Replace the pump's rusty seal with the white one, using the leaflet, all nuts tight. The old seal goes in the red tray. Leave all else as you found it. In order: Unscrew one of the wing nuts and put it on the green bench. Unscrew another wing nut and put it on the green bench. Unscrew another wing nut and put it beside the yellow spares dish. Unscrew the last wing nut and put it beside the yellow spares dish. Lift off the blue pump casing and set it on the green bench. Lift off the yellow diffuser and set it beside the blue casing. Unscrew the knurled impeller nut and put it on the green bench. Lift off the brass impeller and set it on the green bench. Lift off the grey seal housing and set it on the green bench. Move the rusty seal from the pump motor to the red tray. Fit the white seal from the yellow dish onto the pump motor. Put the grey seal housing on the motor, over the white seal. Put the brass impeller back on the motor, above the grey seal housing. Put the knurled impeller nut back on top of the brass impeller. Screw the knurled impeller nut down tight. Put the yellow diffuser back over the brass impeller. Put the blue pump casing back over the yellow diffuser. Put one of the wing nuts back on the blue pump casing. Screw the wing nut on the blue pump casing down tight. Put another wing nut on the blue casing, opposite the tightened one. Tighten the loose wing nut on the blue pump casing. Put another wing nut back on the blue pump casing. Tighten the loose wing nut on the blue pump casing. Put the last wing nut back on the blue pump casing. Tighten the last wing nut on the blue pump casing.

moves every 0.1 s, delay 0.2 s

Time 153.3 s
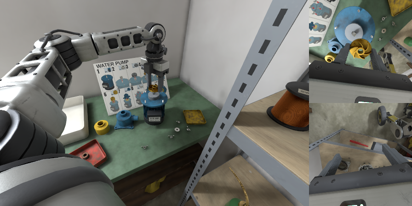C539 R587618148500600500421500562110e567496128 L500570366500600499575499434054e436523332 E539539

L499510505
L500505500
hold
hold
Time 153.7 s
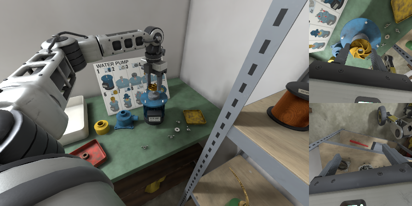C539 R587618148500600500421500562110e567496128 L499575372500600500575500434054e439524333 E539539

hold
L500504500
L500509500
L500514500
L500515500
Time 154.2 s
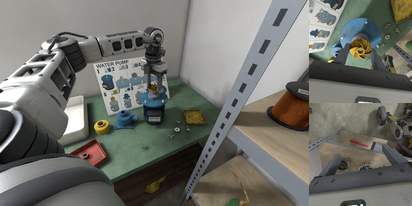C539 R587618148500600500421500562110e567496128 L499576372500600500575500434054e439525333 E539539

L500510500
hold
hold
hold
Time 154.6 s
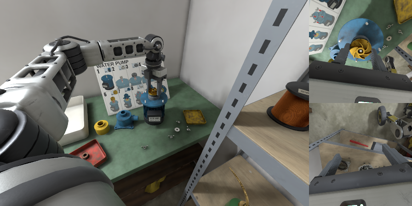C539 R587618148500600500421500562110e567496128 L499581372500600500575500434054e439527333 E539539

L500503500
L500507500e502498501
L500506500
L500502500500500500522
hold
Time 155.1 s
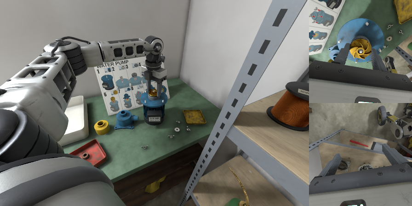C539 R587618148500600500421500562110e567496128 L499583372500600500575500434054e439527333 E539539

hold
hold
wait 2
L500488500
L502477499500499500500
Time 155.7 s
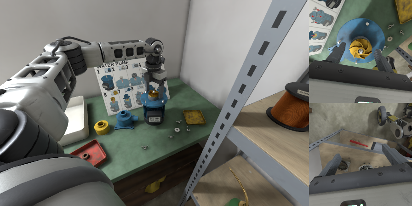C539 R587618148500600500421500562110e567497128 L499584372500600500575500434076e439527333 E539539

L510476492500497500500
L521483483500495500500
L533492474500493500500
L540502467500491500468
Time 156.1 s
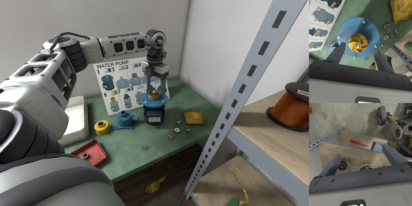C539 R587618148500600500421500562110e567497128 L502576370500600500577500436076e440525333 E539539

L541516466500490500500
L538528469500490500500
L530540475500490500500
L524547480500490500500e521515502
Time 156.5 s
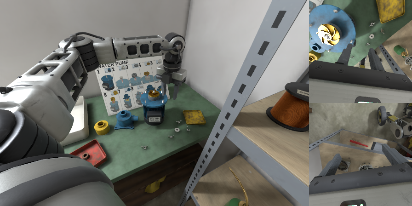C539 R587618148500600500421500562110e567497128 L519579356500600500585500447044e448525335 E539539

L517553486500490500500
L511554491500490500500
L505550495500491499500
L502540498500493499500
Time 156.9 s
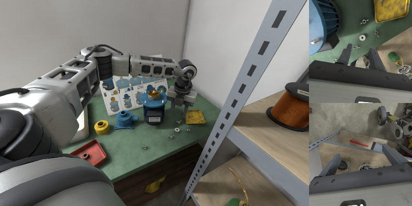C539 R587618148500600500421500562110e567497128 L528600349499600500592501461044e458531336 E539539

L501526499
L500514500500499500500
L500506500
hold
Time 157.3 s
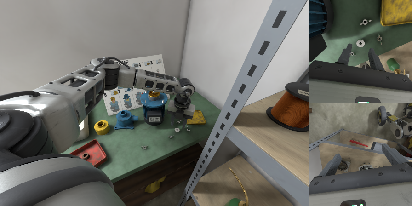C539 R587618148500600500421500562110e567497128 L530615347500600500595500468044e461540335 E539539

hold
hold
L500509501
L500519501
L500524500
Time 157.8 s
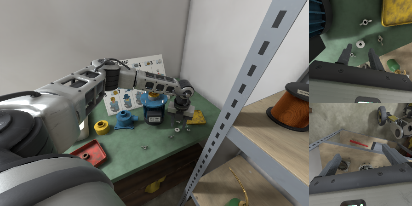C539 R587618148500600500421500562110e567497128 L530617348500600500595500468044e462540335 E539539

L500521500
L499513500
hold
L500500500
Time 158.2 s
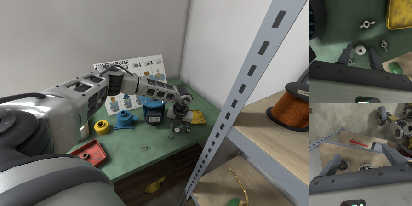C539 R587618148500600500421500562110e567497128 L529626348500600500595500469044e464545334 E539539

L500500499500500500460
L500500500500500500460
L500500500500500500473
hold
